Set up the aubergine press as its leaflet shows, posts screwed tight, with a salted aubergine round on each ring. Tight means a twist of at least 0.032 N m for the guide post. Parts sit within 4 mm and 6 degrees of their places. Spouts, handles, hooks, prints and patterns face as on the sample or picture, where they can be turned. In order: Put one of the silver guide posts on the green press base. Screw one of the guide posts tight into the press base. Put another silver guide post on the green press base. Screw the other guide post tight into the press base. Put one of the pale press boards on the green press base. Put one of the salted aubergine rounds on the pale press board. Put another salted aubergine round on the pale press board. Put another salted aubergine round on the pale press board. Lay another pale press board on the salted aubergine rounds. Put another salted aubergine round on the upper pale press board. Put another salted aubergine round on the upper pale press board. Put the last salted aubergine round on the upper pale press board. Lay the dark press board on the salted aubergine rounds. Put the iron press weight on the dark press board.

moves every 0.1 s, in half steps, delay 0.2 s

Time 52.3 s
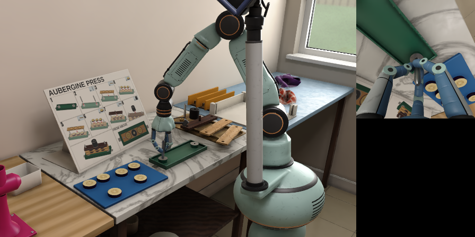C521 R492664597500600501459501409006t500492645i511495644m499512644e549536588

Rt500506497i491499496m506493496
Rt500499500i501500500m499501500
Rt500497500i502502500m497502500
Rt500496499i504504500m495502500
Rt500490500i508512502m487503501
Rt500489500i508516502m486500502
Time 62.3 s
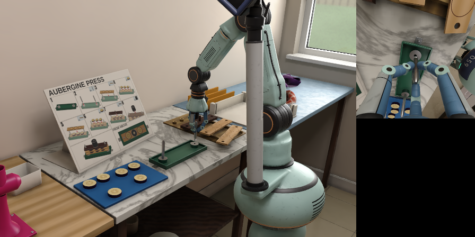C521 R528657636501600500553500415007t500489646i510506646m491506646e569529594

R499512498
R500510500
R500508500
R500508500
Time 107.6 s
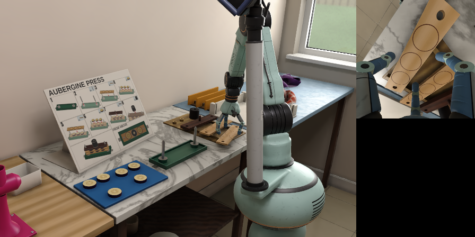C521 R570670667500600501410500544095t500444646i548528647m452528647e576535615

R502508499
Rt500513499i489494499m511494499
Ri489494500
Rt500501500i497498501m501499500
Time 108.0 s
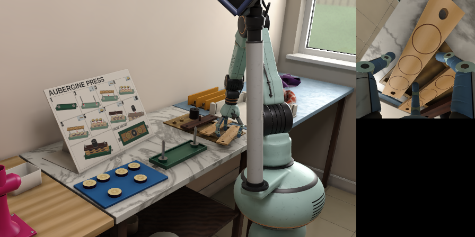C521 R570672667499600499410499544095t500444646i548528646m452527647e575538619

Rt500503500i490494501m504498500
Rt500509500i484490500m511494499
Rt500514498i479488498m517491497
Rm513492498
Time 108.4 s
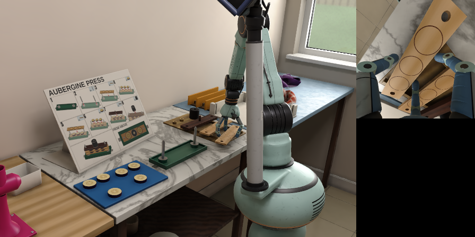C521 R570673667499600499410499544081t500453646i545527645m460523646e575538619

Rt500514497i484489497m510490498
Rt500511498i498492499m503491499
R500502500t500509499i504493500m499491500
Rt500508499i505494500m496492500
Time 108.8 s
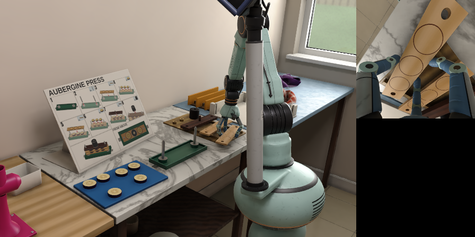C521 R570673667500600499410500544063t500456646i530522645m470522645e575538619

Rt500507499i504495500m496494500
Rt500507499m496495500
R500490500t500506499i503496500
R500470500
R496444495i503496500
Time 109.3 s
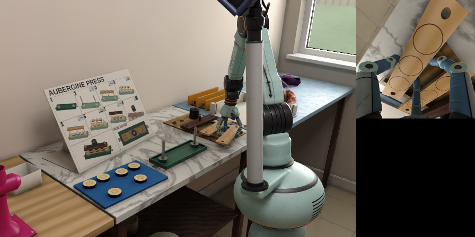C521 R570673667500600500410500544066t500455646i533522645m468521646e575538619

R487420490m498496500
R474412480500502500500
R461420470500506500500
R447438458500506500500
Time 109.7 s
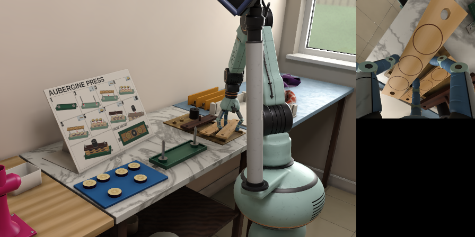C521 R568662666500600500410500544068t500454646i534522645m467521646e576533610

R434456448500508500500
R425474442497508500500
R421488440498510501500
R423498441498510501500
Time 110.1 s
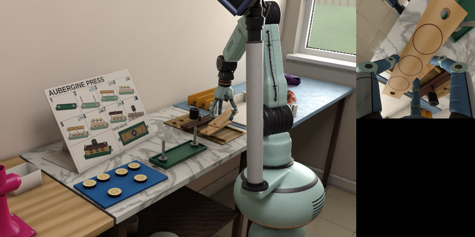C521 R557647657501600501412500548068t500454646i534522645m467521646e578527594

R422502439498510501500
R422502439498510501500
R421500437498510501500
R419500439498508501500
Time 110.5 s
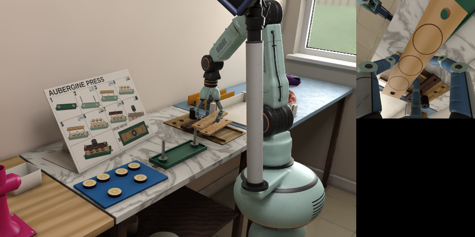C521 R540646644501600501416500555068t500454646i534522645m467521646e577526589

R421502440498508501500
R422504439498510501500
R423506441500510503500
R436510451500508503500
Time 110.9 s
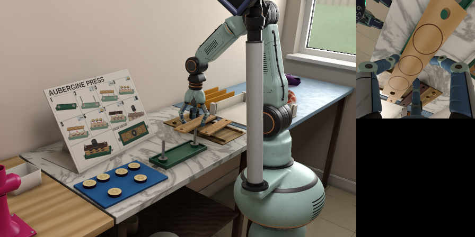C521 R523646630501600501420500561068t500454646i534522645m467521646e574527588

R453514466498506501500
R472512481
R489506493
hold
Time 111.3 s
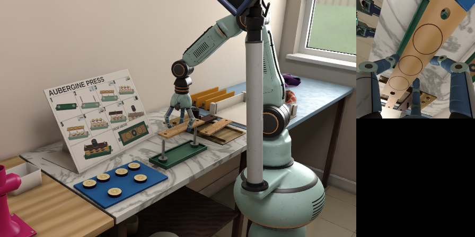C521 R509648620501600501425500566068t500454646i534522645m467521646e568528589

hold
hold
hold
R502510499498498501500
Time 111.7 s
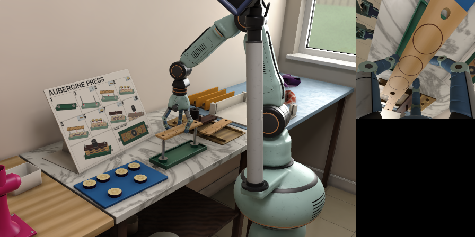C521 R507648619500600500425500566068t500454646i534522645m467521646e567529589

R505520496
R503524498
R502526499
R500534500
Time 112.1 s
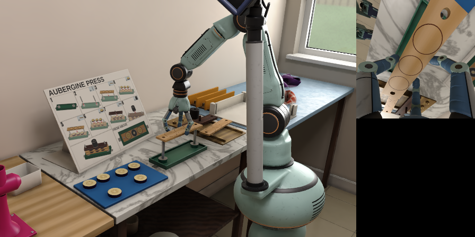C521 R508651618500600500424500565068t500454646i534522645m467521646e566529590

R500542500
R500550500
R500554500
R500550500
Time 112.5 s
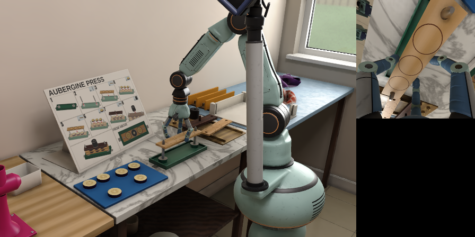C521 R508660618500600500424500565068t500454646i534522645m467521646e561531592

R500544500
R500532500
R500522500t500505500i501497500m499497500
R500510500t500502500i500499500m500499500
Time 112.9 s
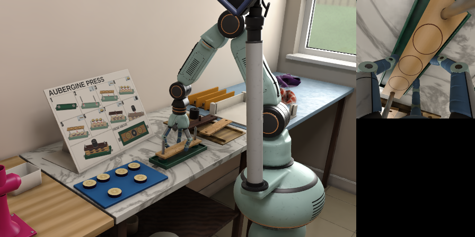C521 R508670618500600500424500565068t500454646i534522645m467521646e554535596

Rt500499500i501501501m499501500
Rt500497500i503502501m497502500
Rt500495500i505502501m495502501
Rt500490500i511505501m487506501
Rt500493500
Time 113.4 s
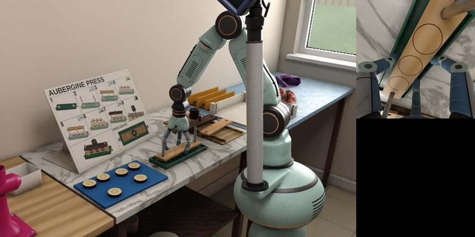C521 R508672618500600500424500565071t500452646i535523646m466522646e552537597

Rt500497500i508503500m492503500
Rm496502499
Rm496502499
Rm498501500
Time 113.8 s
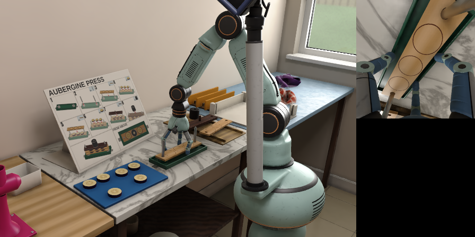C521 R508672618500600500424500565091t500444646i545527647m455526647e552537597

hold
hold
R500480500
R500456500
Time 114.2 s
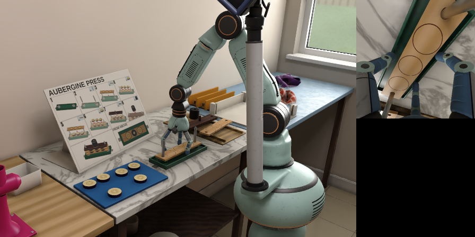C521 R508672618500600500424500565094t500445646i547528647m452528647e552537597

R499432496500498503500
R497416487502494506500t500506500i495497500m505497500
R493416472507486515500t500512499i490494499m510494499
R490428457512478521500t500512498i490494497m510494498
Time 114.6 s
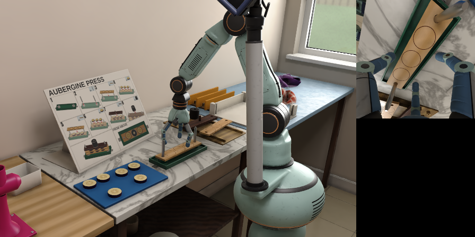C521 R508661618498600500423498564094t500445646i547528647m452528647e558533594

R487458447515474526500t500511494i490494493m510494494
R483484442517470528500t500505499i495497500m505497500
R471498437517464525500t500506499i493496499m508496499
R459500431517458522500t500503497i498499497m503499496
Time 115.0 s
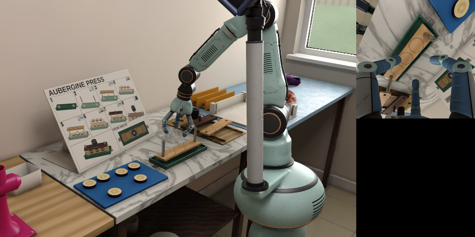C521 R505648608480598508415479549065t500459643i535520642m464520643e575526584

R446502428518452516500t500503498i497498498m504498498
R436502428517448509500t500505497i494496497m506497498
R424502438514446502500t500500498i502501499m498501499
R414502448513446497500t500501500i498499499m501499499
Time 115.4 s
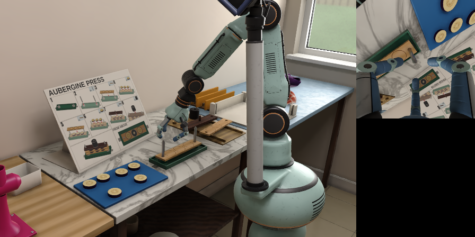C521 R494648593463592511409462514056t500463641i531518641m469518641e577525582

R408504460512448496500t500496500i503502498m497502497
R408512470509452493500t500499500i500500499m500500499
R426540479508464494500t500504498i495497498m504497498
R447564488505476496500t500500499i502501500m498501500
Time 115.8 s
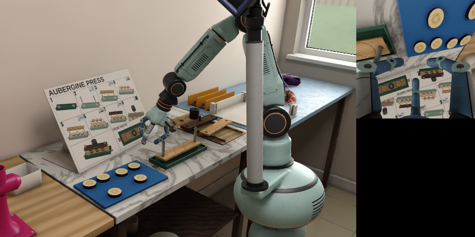C521 R475649582462592506410465473055t500464640i530517639m470518639e563529581

R474564495503486498500
R492548499
R500526500
hold
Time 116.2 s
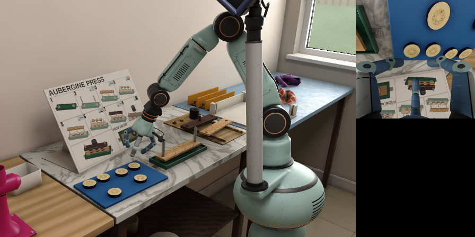C521 R465661579465594503415470458056t500464639i531518639m469518639e546537581

hold
hold
hold
R498506501499500493500
R498512501499500486500
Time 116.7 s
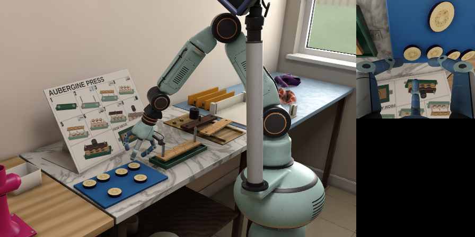C521 R465663579465594503415469458058t500463639i532519639m468519639e544538581

R497518500497500477500
R496522501498500471500
R496524501498500471500
R497526500498500471500
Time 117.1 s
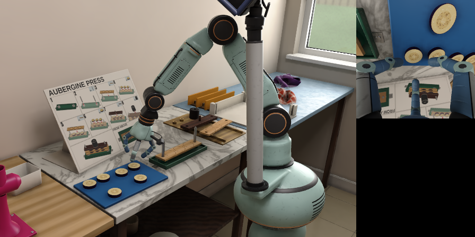C521 R465665579474597502412478458058t500463639i532518639m468519639e540540581

R499528498499498476500
R497530500499498483500
R498528501498500491500
R500524500t500501498i499499498m502499498
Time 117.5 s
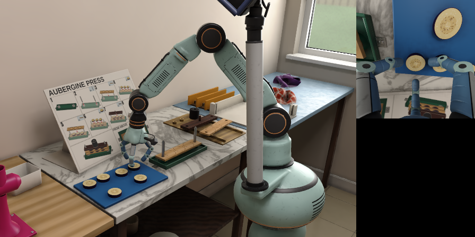C521 R465671580495600501409496458058t500463639i532518639m468519639e530548581

R500514500t500503499i497498499m504498499
R500506500t500501498i498499496m502498496
R500506500t500501499i499500500m501499500
R500506500t500502499i496498499m503498499
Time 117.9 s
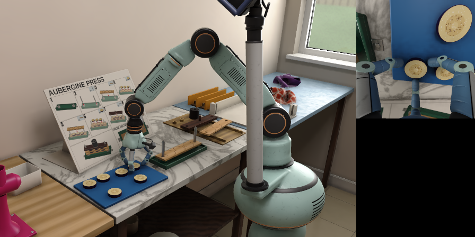C521 R465676579500600500409500458055t500465638i531518638m469518638e526551581

R500506500t500502498i498499497m501500497
R500506500t500502499i499499499m501500499
R500506500t500502500i497498498m503498498
Rt500503500i496498498m504498498
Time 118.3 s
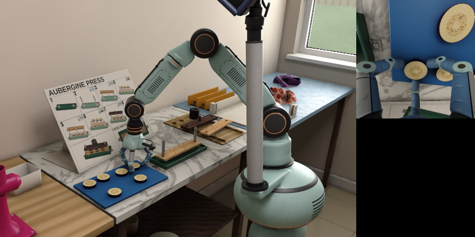C521 R465677580499600500409500458049t500467636i528516636m472516636e526552581

hold
Rt500502499
Ri497498498m503498498
hold
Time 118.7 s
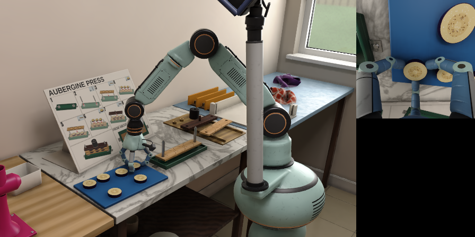C521 R465678580500600500409500458046t500468635i526515634m473515634e526552581

hold
R500478500
R501450502
R506424505i498499499m503499499
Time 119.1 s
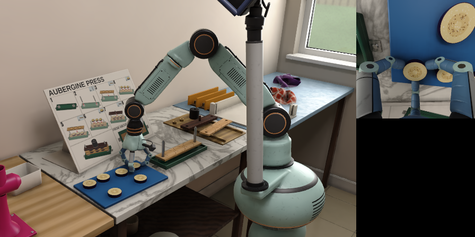C521 R465678580499600500409500458046t500468634i526515633m473515634e526552581

R514412512500502500500
R530412525
R546420540500502500500
R562442553500504500500
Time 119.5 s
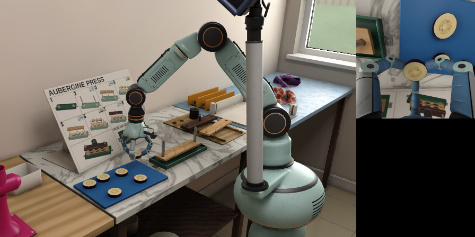C521 R466663581499600501409499458046t500468635i526515633m474515633e534545582

R571464562
R576482565500504497500
R578494568500504497500t500503499
R580500570500504497500m502498499
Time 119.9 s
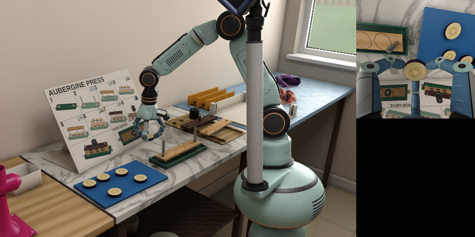C521 R479650592498600500408499460046t500468635i526515633m474515633e550535585

R578500568502504499500
R578502568502504499500
R576506568502504499500
R574516566502504499500
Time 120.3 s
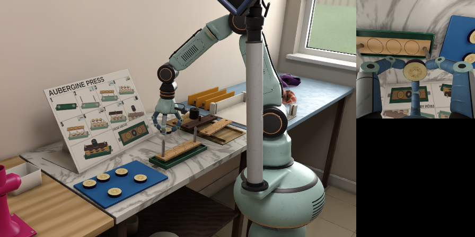C521 R497649607499600500407499463046t500468635i526515633m473515634e562530588

R573530565502504499500
R560552555502504499500
R545568541
R526562523502502499500
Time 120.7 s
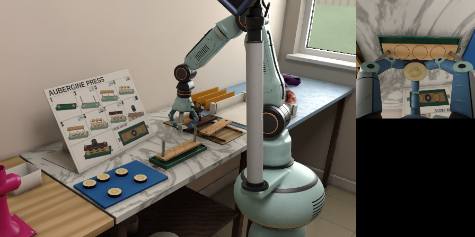C521 R514652622499600500406499466046t500468635i526515633m473515634e568529590

R511548511
R502526503
hold
hold
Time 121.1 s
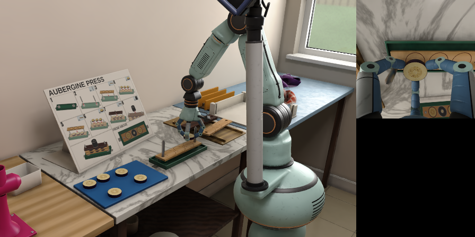C521 R520665628500600500405500468046t500468635i526515633m473515634e562532597

hold
hold
R499514498
R499526498
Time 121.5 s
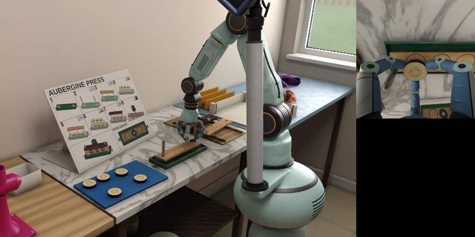C521 R520666628500600501405500468046t500468635i526515633m473515634e561532597

R499528498
R500522500i498499500m502499500
R502512499t500501500i499500500m501500500
R500502500t500499501i501501500m499500500
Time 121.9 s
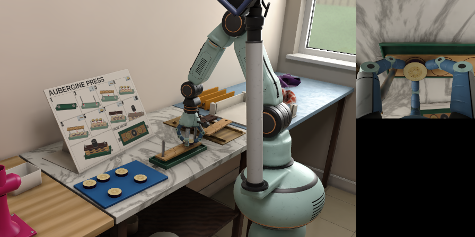C521 R520671627500600501405500467046t500468635i526515633m473515634e558534599

R500494500t500496504i503501500m497501500
R500492500t500496505i504502502m496502502
R500494500t500496504i505503504m495503504
Rt500498501i503502504m497502504
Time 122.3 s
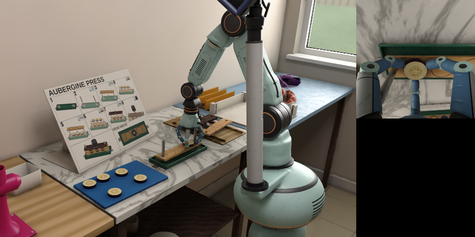C521 R520671627500600501405500468050t500466637i528516634m472516634e558535600

Rt500498499
Rt500499498
R500498500t500500499
R500480500
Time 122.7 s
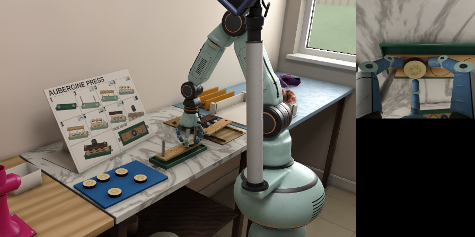C521 R520671627500600501405500468058t500464639i532518638m468518638e558534599

R499460498
R495436491500500503500
R490422480502500506500t500499501i500500501
R476430460504500512500
